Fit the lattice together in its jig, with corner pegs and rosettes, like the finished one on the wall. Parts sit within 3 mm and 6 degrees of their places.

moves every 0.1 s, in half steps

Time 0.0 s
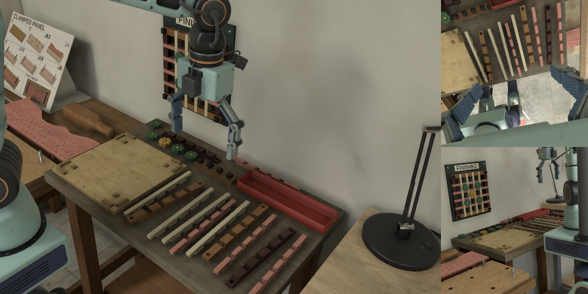C534 R497619431500600500578500437138e413532406

hold
B498497500
B492491500
B485482500
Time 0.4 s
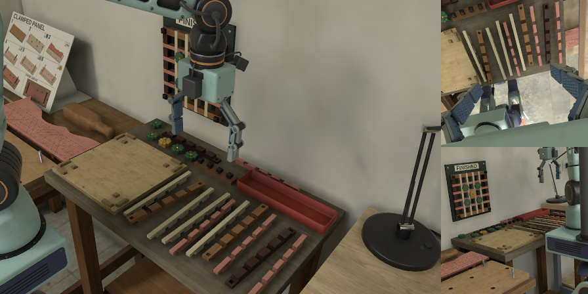C534 R497619428500600500578500437138e414532404

B480476500
B479473500
B480475500
B485481500
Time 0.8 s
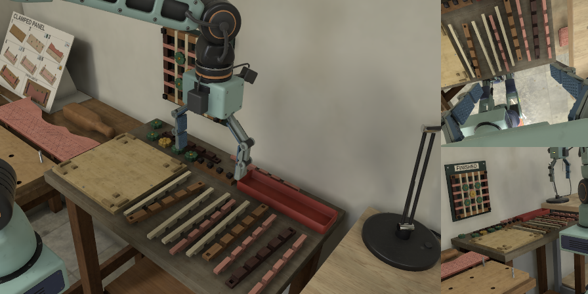C534 R501619413500600500578500437138e417532390

B491490500
hold
hold
hold
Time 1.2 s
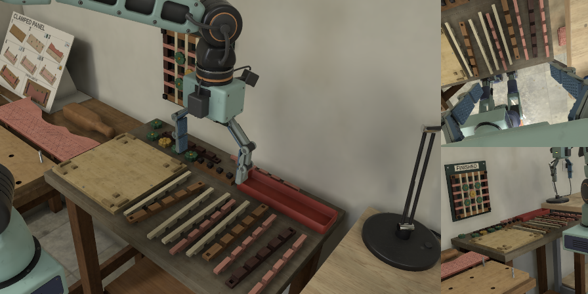C534 R501619411500600500578500437138e417532387

hold
hold
R510512501500500500460
R522528500500502500460
R538550501500504500460
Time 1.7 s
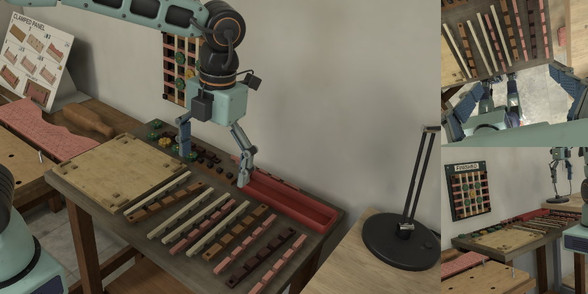C534 R502621412500600500578500437134e420532388

R548564500500504500460
R558578501500504500460
R562584501500504498460
R564584502500504498460
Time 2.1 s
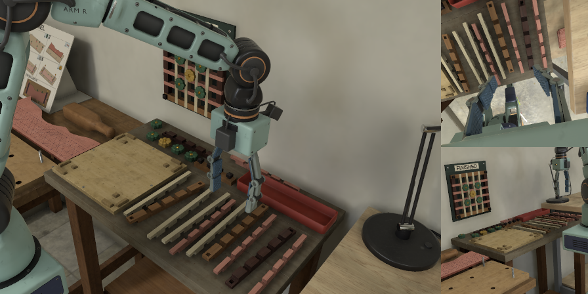C534 R515638412499600500575500434074e435537392

R564582502500504498460
R564584500500504498470
R562586501500506498500
R552580499
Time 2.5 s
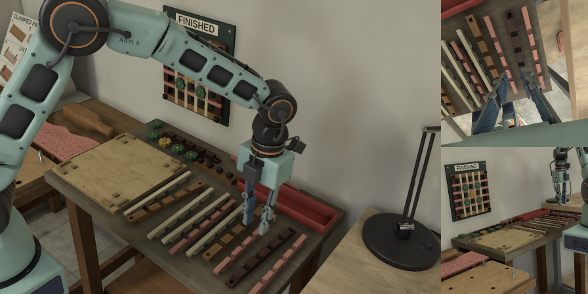C534 R528657412499600499573500431030e452546396

R538574501
R520556500500502498500
R508538501
R502518502
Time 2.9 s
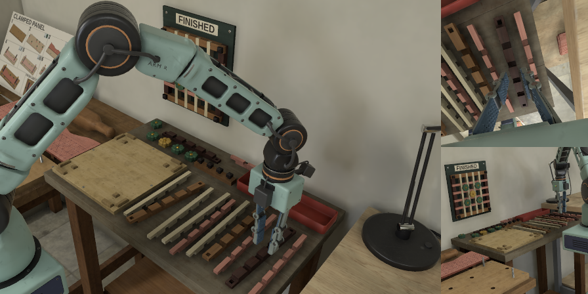C534 R534670412499600499572500430030e461553398

hold
R500500500
R500500500
R500502500
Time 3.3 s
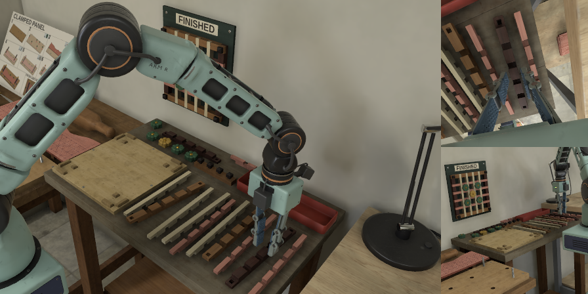C534 R534670412500600499572499430030e461553398

R498508500
R496516500502498500500
R498520500
R500520498
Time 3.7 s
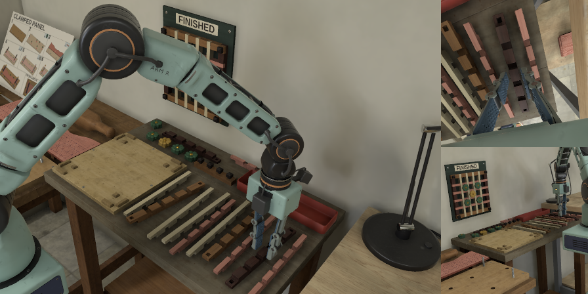C534 R533673412500600500572500431030e462554398

R500520500
R498518500
hold
R500502500
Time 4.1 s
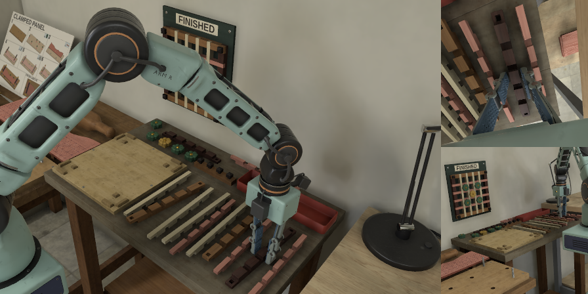C534 R533677412500600500572500431030e463555398

hold
R502500500500500498481
hold
hold
hold
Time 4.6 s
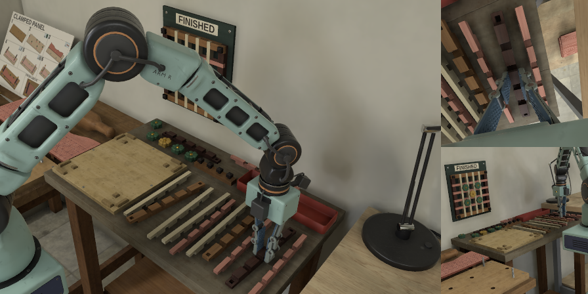C534 R533677412501600500572499431019e463555398

hold
hold
R500490500
R500476500
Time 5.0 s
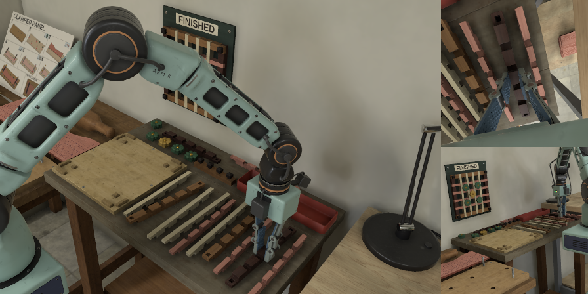C534 R533675412501600500572499431019e462555398

R494456505
R483438514
R462442529
R438470550
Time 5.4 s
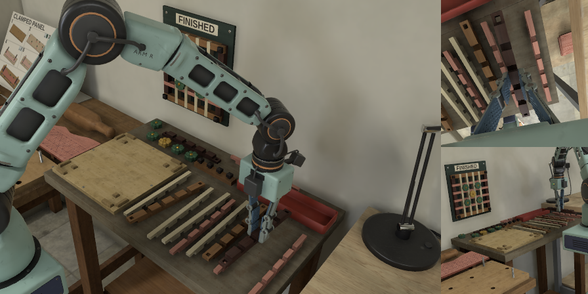C534 R528664417501600500572499431019e455549398

R423492563498498502500
R419498567
R419500565500498502500
R419500563
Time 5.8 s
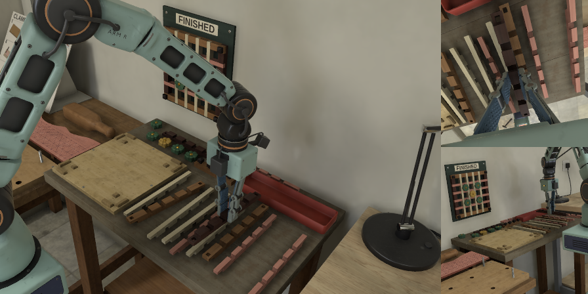C534 R510664431501600499573499432019e445543402

R418500567
R419500567
R418500567500498502500
R419500565
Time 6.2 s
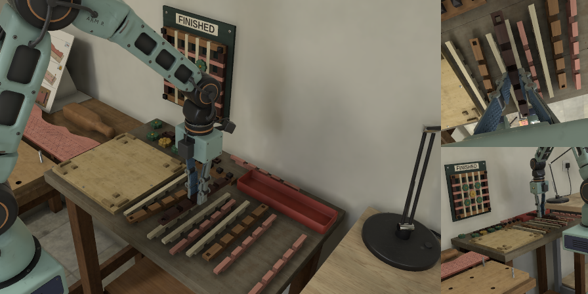C534 R492664446501600499574499433019e436540405

R419500565
R419500565500498500500
R418498567
R419498567500498502500
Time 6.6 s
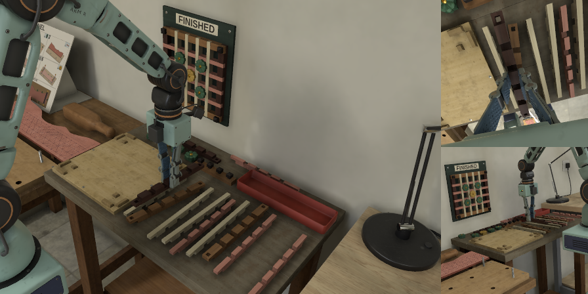C534 R476664459501600499574499433019e428538409

R421500565
R419500567502498502500
R419500565502498500500
R417500565
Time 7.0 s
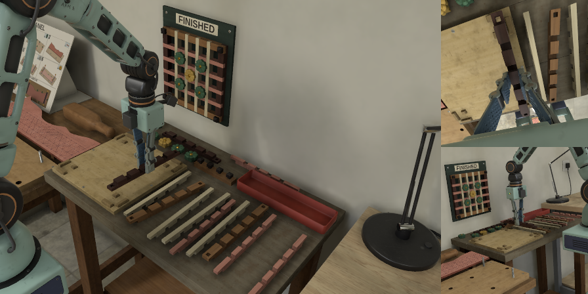C534 R456664475501600500575499434019e424538413

R419500567500498500500
R419500567
R419500565500498502500
R419498565
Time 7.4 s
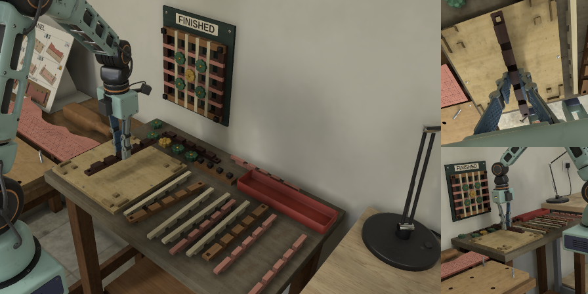C534 R440664488501600499576499435019e420540421

R421498565
R418500567502498500500
R425506563
R436514554
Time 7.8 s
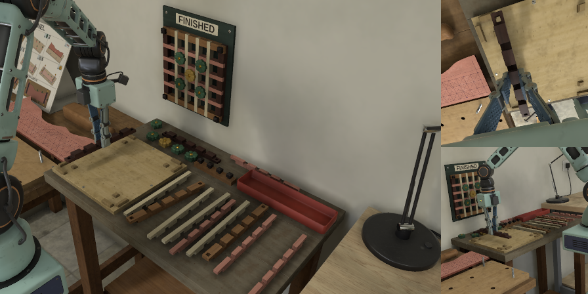C534 R421664503501600499577499436019e415544430

R455522538
R479528516
R496522502502498502500
R502510500
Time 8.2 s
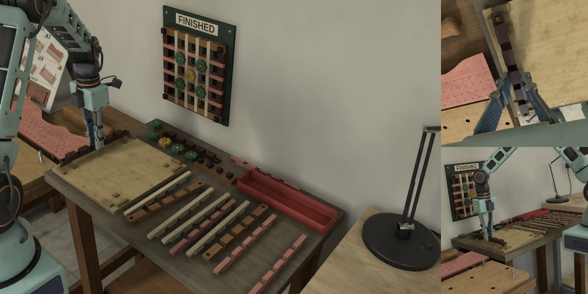C534 R417669507500600500577500436019e414548435

hold
R500500500
hold
R498502500
R498506500
R498510500
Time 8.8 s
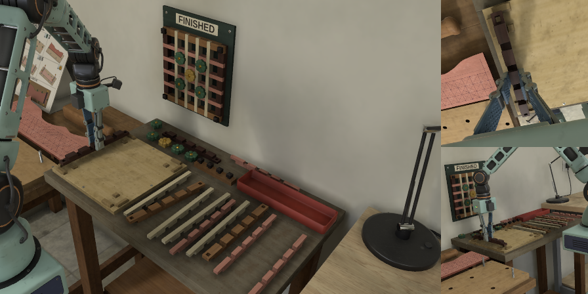C534 R416670507500600500577500437019e414548435

R500510500
R500510500
R500510500
R500510500
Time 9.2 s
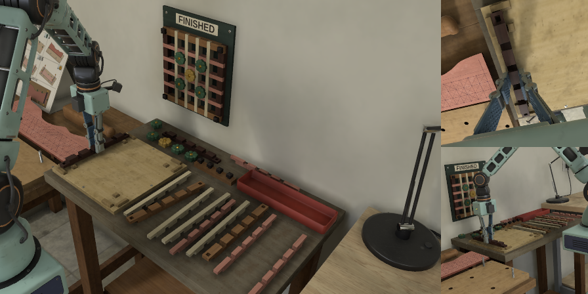C534 R416673507500600500577500437019e414549437

R500508500
R500506500
hold
R500502500500500500500
hold
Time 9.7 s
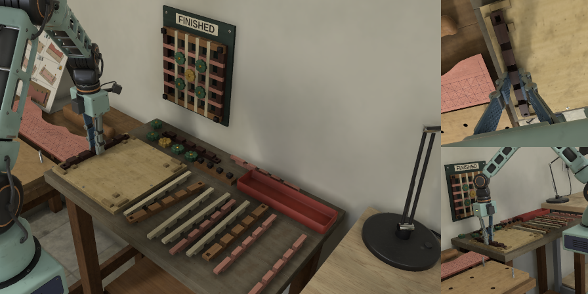C534 R416674507500600500577500437019e414549437

hold
R500502500500500500510
R500502500500500500509
hold
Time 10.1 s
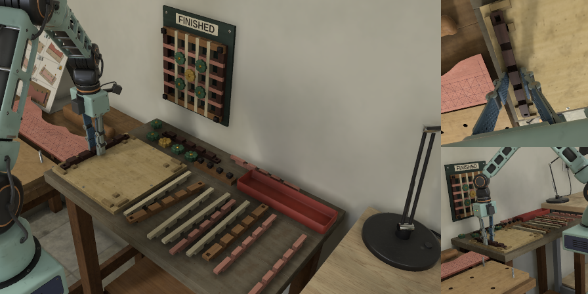C534 R416674507500600500577500437028e414549437

hold
R500492500
R500476500
R506460501500494500504
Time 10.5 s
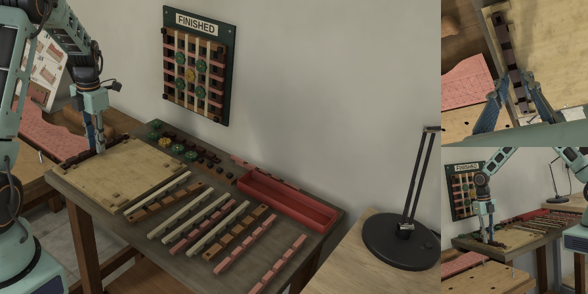C534 R416671507500600500578500437028e414549436

R519452506500486498500
R533460511500476498500
R541478512500470496500
R547494514500466496500
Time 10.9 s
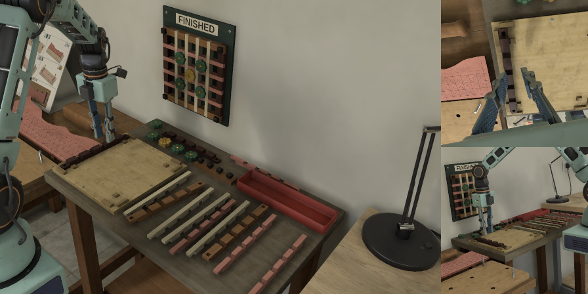C534 R424664509503600501588498453032e416547434

R548500518500464496500
R548500518502466496500
R548500516502466496500
R548500516500464496500
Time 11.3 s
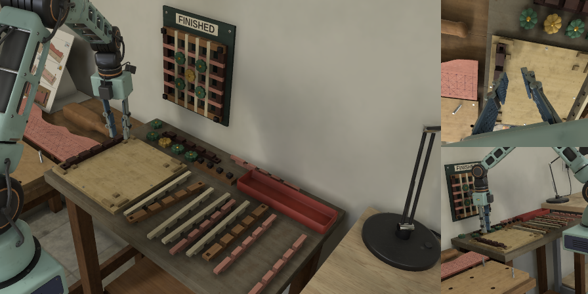C534 R434663513505600502597496478032e421549435

R548500516500464496500
R548500516500466496500
R548498516502466496500
R548500516502464496495
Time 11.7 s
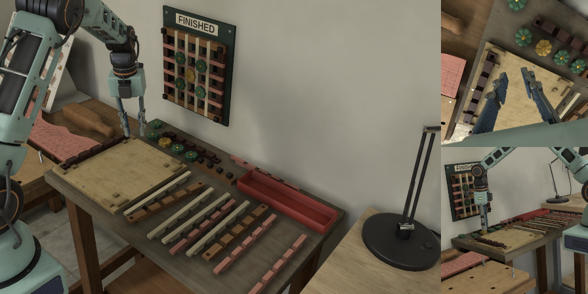C534 R445663517507600504600493505032e426552437

R548500516500464496500
R548500516500466496500
R546502516502466496500
R548500516502464496500
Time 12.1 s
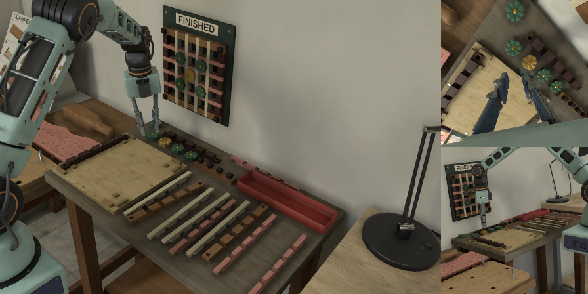C534 R454664520509599506595490529027e432556438

R548500516500466496500
R548500516500466496500
R546500516502466496500
R548500516502464496500
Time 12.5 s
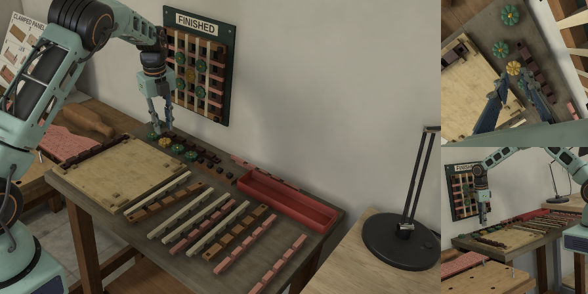C534 R465663524510599508582487555027e438560439

R548500516500464496500
R548508516500468496500
R542518516502470496500
R533526513502478498500
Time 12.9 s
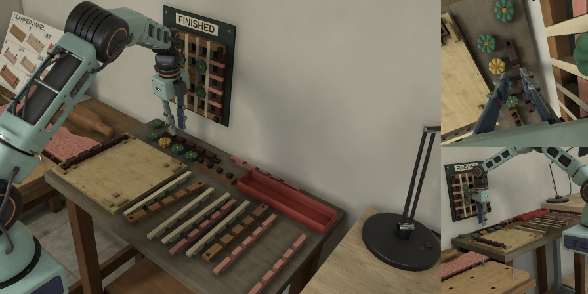C534 R475666527510599511566486574027e445565440

R519530510502488498500
R506524505
hold
R500502500500500500500
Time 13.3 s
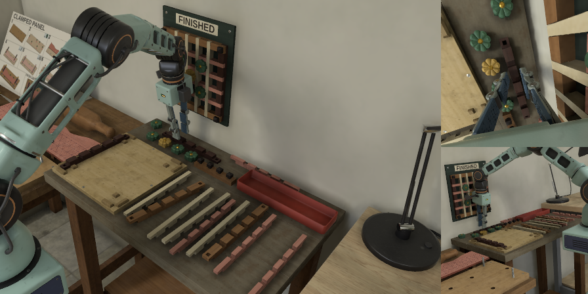C534 R477670528510599511564485576027e447568442

hold
hold
hold
R498512502
R498522504
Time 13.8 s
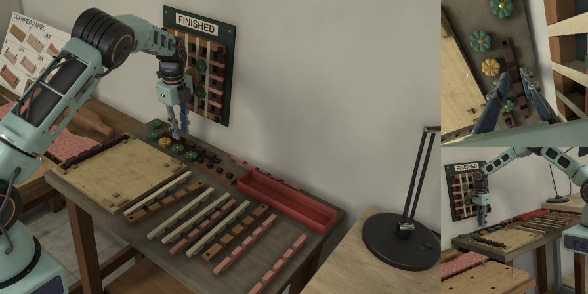C534 R477670528510599511564485576027e447569442

R500526504
R502520502
hold
hold
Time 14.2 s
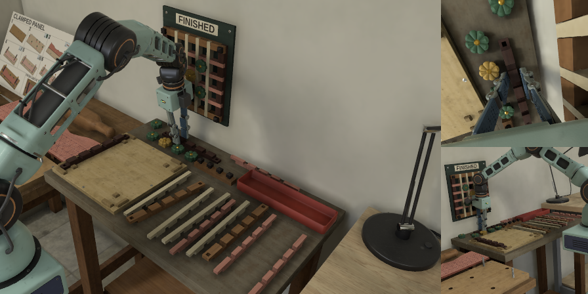C534 R477675529510599511564485576027e447571443

R500500500
R500500502500500500484
hold
R500500500
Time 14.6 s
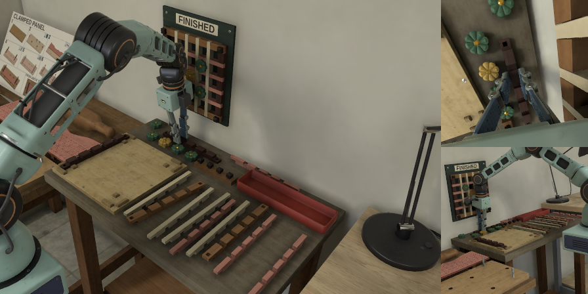C534 R477675529510599511564485576020e447571444

hold
hold
hold
R500492498
R498476496
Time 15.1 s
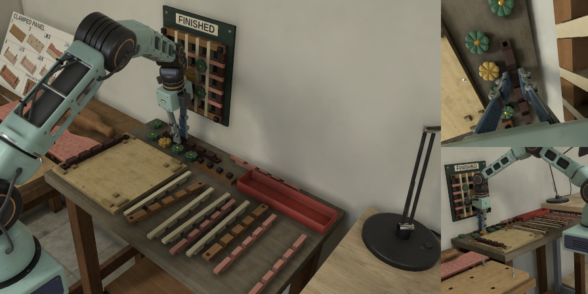C534 R477675529510599511564485576019e447571443

R495458490500504500500
R490444481500512502500e492466475
R489448471500522502500e489462471
R491468463498530504500
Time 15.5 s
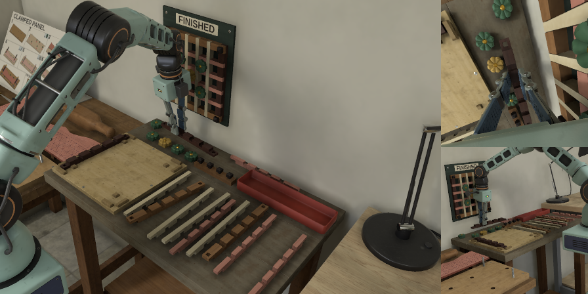C534 R475664525510599511570485570019e445564438

R491486461498536504500
R491494463498536504500
R491498463498536504500
R491500463498536504500
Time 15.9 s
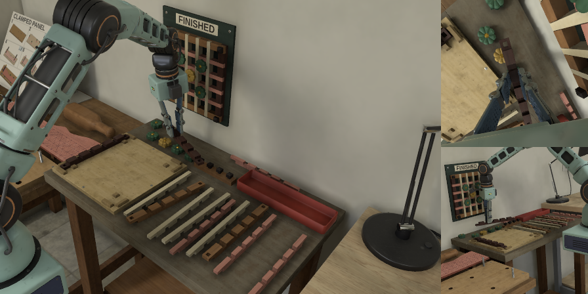C534 R473663517509599508587488548019e442558434

R491500463498536504500
R491500461498536504500
R491500463498534504500
R493500462498536504500
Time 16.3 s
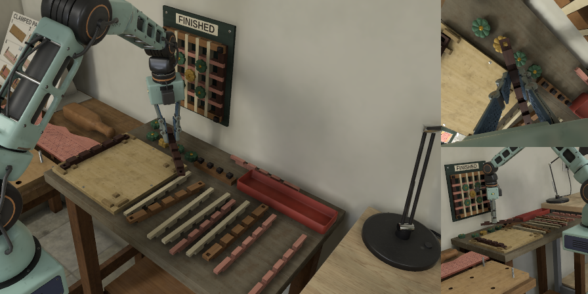C534 R471663508508600505597491523019e439553430

R491500463500536504500
R491500463500534502500
R493500462498534502500
R491500465498536504500
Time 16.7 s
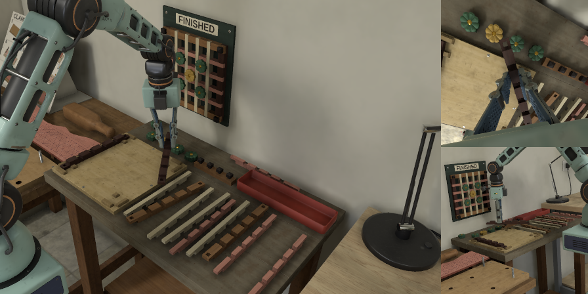C534 R469663500507600503600493496019e436549427

R491500463499536506500
R491498461498534504500
R493500460498536504500
R491500463498536504500
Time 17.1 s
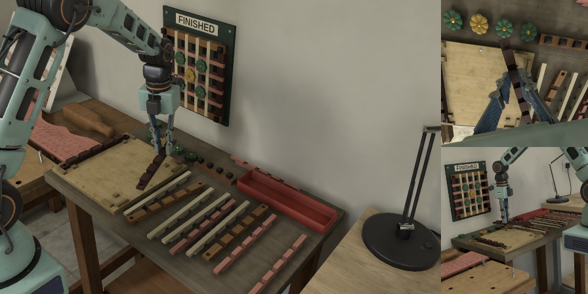C534 R468663492504600501595497468019e433546423

R491500465498534504500
R491500465498534504500
R493506464498534504500
R493516468500530504500
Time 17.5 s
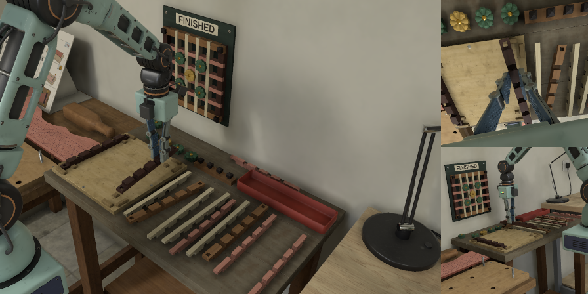C534 R466663485502600500585499447019e431543419

R494526476500522502500
R497532490
R498526498498502500500
R500512500
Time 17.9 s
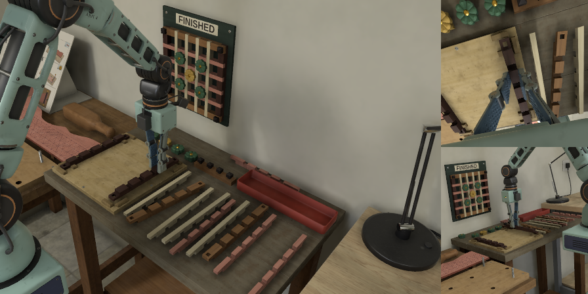C534 R465669481500600499577500436019e431544420

hold
hold
hold
R500500502498500496500
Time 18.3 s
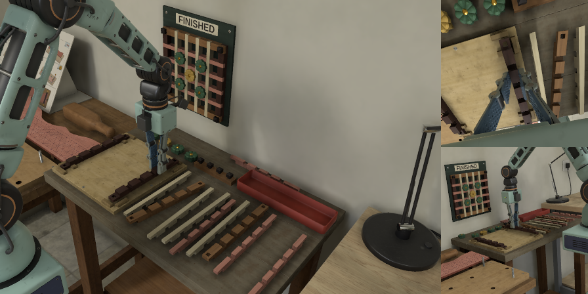C534 R465669480501600499577499436019e432544420

R498500502491500489500
R498500502489500489500
hold
R502502498500500498500
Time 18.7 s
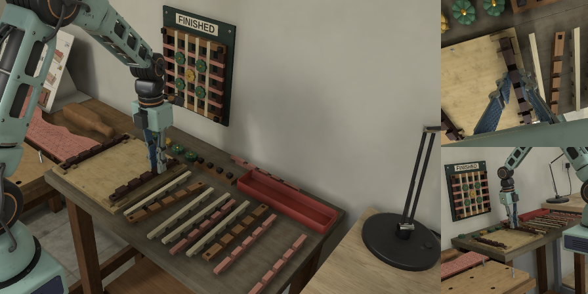C534 R465669481506600494577491437019e429545423

R500504498
R498506500
R500508500
R500510500
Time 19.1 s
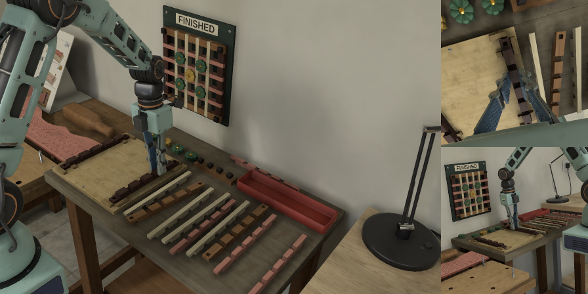C534 R465671481507600494577491437019e429545424

R500508500
R500506500
hold
hold
R500500500
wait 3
R500500500500500500510
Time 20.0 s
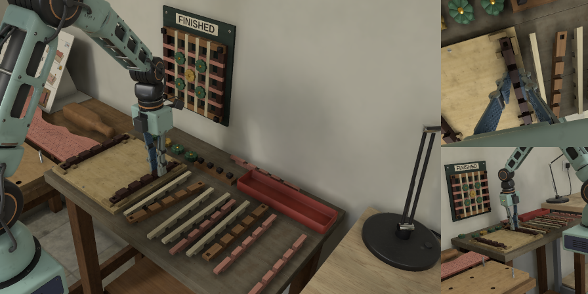C534 R465672481507600494577491437019e429545424

R500500500500500500509
hold
hold
R500496500
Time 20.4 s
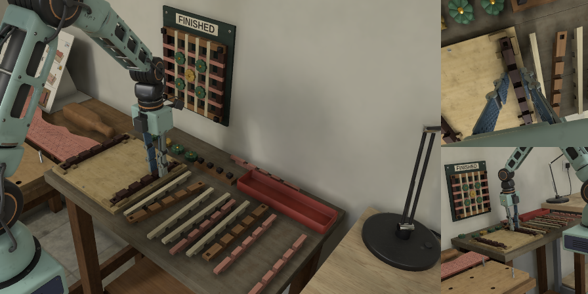C534 R465672481507600494577491437028e429545424

R498486500
R500472496
R505458484502504502500
R513456463502508504500
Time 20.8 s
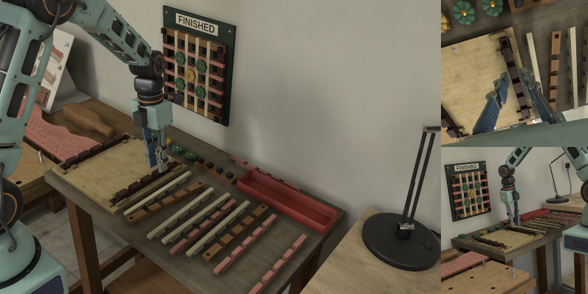C534 R465666479506600495576492436028e428543420

R523474436502510504500
R529494419505512506500
R533502415506514505500
R531508421505514506500
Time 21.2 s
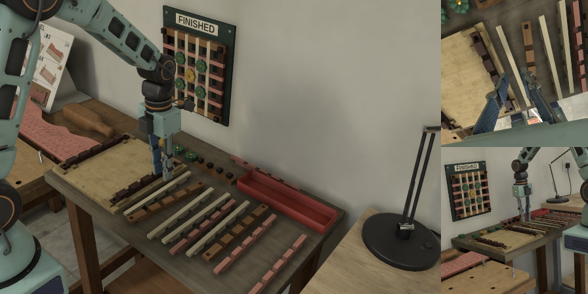C534 R470663465503600498571496430028e427538409

R523524440502510504500
R516536458500506502500
R506534481500502502500
R502522496
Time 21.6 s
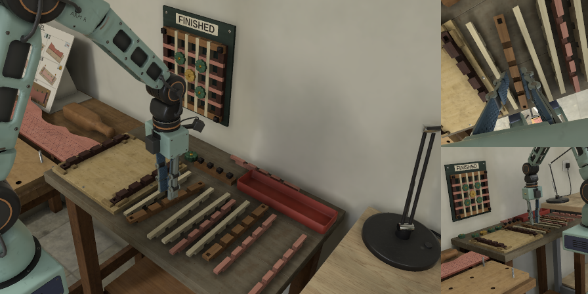C534 R475668454500600500566500425028e430538408

R500510500
hold
R500500500
hold
R500504500
